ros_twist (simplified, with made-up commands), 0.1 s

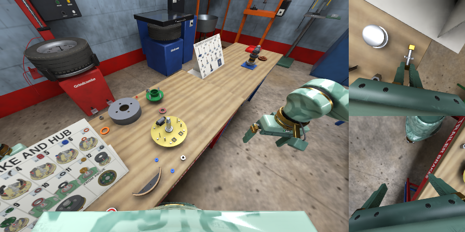R 338 -330 191, 0 0 -100, 13 99 0, 110. L 281 622 37, -12 -17 -98, -86 51 2, 13. Base. Head 0 50. Camera 131 0 584, 64 0 -77, 0 -100 0

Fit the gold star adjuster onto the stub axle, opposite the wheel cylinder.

right_twist: {linear: {x: 0.000, y: 0.000, z: 0.000}, angular: {x: 0.00, y: 0.00, z: 0.00}}
right_gripper: {position: 0.110}
left_twist: {linear: {x: 0.016, y: -0.061, z: 0.194}, angular: {x: 0.00, y: 0.00, z: 0.10}}
left_gripper: {position: 0.000}
cmd_vel: {linear: {x: 0.000, y: 0.000}, angular: {z: 0.00}}
head: {pan: 0.00, tilt: 0.00}
